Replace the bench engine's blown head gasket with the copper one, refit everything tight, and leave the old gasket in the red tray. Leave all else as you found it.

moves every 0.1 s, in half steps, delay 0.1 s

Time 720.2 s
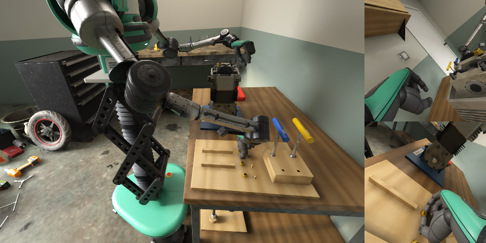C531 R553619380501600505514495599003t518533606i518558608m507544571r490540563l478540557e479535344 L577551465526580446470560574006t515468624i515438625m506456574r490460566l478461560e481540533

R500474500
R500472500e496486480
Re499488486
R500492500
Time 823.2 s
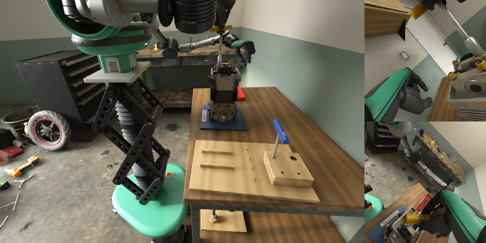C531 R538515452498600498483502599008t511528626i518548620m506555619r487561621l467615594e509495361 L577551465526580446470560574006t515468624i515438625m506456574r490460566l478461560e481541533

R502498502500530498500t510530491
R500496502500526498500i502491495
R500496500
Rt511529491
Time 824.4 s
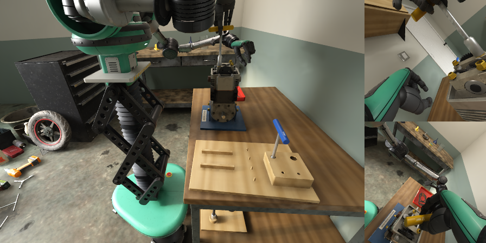C531 R538515453497600497509503600005t510529626i522545618m506554619r488561621l467615594e508495358 L577551465526580446470560574006t515468624i515438625m506456574r490460566l478461560e481541533

R504500502500520498500
R504500502500534498500
R502498502500530498500
hold
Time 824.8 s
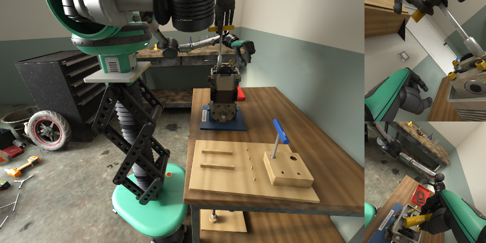C531 R538515453497600497521503598005t509529626i522544618m506554619r488562621l467615594e507494356 L577551465526580446470560574006t515468624i515438625m506456574r490460566l478461560e481541533

R504498500
hold
hold
R504500500500526498500
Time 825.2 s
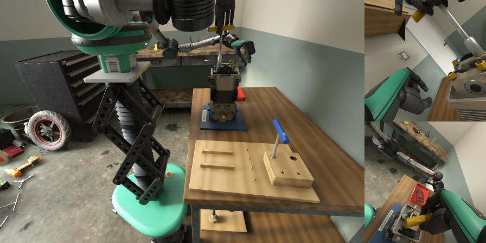C531 R538515453497600497522503598005t509529626i522544618m506554618r488562621l467615594e507494356 L577551465526580446470560574006t515468624i515438625m506456574r490460566l478461560e481541533

R504502502500542498500
R504502502500536498500e497486490
hold
hold
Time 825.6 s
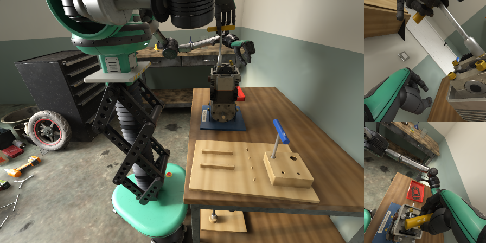C531 R539516453497600498538503593005t508529625i521543618m506554618r488562621l467615594e507492355 L577551465526580446470560574006t515468624i515438625m506456574r490460566l478461560e481541533

hold
Rt509488500i503515506m501512502r501512500
Rt517465498i502513505m501511501r501515502
Rt515460498i503519507m502514504r501520503
Rt513467495i503519505m502518506r500520501
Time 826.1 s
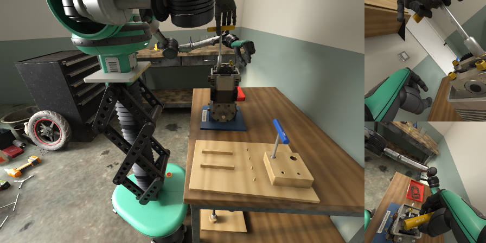C531 R539516453497600498539503592026t517516626i523554622m506562619r489571622l467615594e507492355 L577551465526580446470560574006t515468624i515438625m506456574r490460566l478461560e481541533

Rt498478494i501520504m500519505r499520500
Rt492487495i498521502m498520503r498520498
Rt490494497i497521499m498520501r498520496
Rt494499499i497521498m498520500r498520494
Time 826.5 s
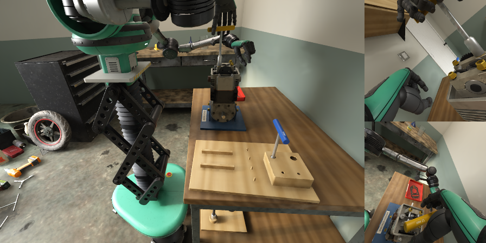C531 R539516453497600498540503591086t521480620i525578628m507584626r488597623l467615594e507492355 L577551465526580446470560574006t515468624i515438625m506456574r490460566l478461560e481541533

Ri499520496m499521498r498519492
Ri500520495m499521496r498516493
Ri500516495m499520494r499511495
Ri500511495m499516494r499507497
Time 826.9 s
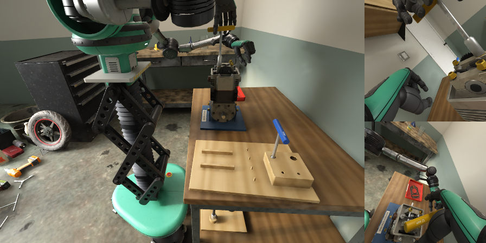C531 R539516453497600498540503591096t516479619i523609623m505615623r485624613l467615594e507492355 L577551465526580446470560574006t515468624i515438625m506456574r490460566l478461560e481541533

Rm499511496r500504498
Ri500504498m500508498r500502499
Rm500506499
R500502500m500505498
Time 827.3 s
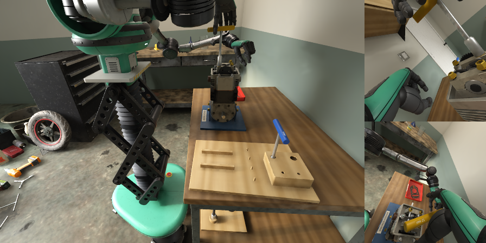C531 R539516453497600498540503591096t515478619i522614621m504630618r485630611l467615594e507492355 L577551465526580446470560574006t515468624i515438625m506456574r490460566l478461560e481541533

R502504498
R502504498
R500502500
hold
